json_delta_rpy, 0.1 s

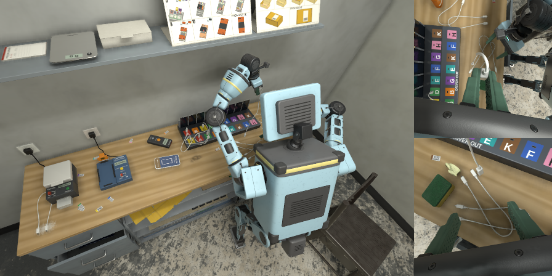R 407 -37 994, 34 38 -86, 72 -69 -3, 73. L 468 72 1306, -1 -42 -91, -100 0 1, 10. Base. Camera -341 615 2036, 59 -20 -78, -24 -97 6

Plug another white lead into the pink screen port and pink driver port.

{"right": {"position": {"x": 7.1, "y": 3.5, "z": -9.0}, "rotation": {"roll": 0.7, "pitch": -0.6, "yaw": 2.9}}, "left": {"grip": 0.00}}
